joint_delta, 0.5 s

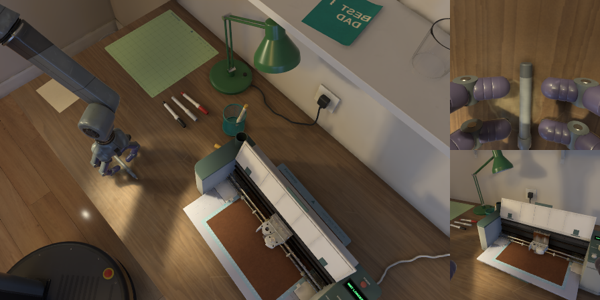R joints 10 27 5 115 -89 71 -139, 589 -93 405, 40 89 -23, 92 -40 3, 151, tips 22 -87 176, 22 87 176, -22 87 176, -22 -87 176. L joints 16 112 -67 118 -91 37 61, 298 483 10, 0 0 -100, 66 75 0, 26, tips 22 23 156, 22 -23 156, -22 -22 156, -22 23 156. Torso joints 647. Camera 656 2 1122, 0 44 -90, 100 5 3

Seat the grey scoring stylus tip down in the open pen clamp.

L493482499488485496510501t500500500i500500500m500500500r500500500
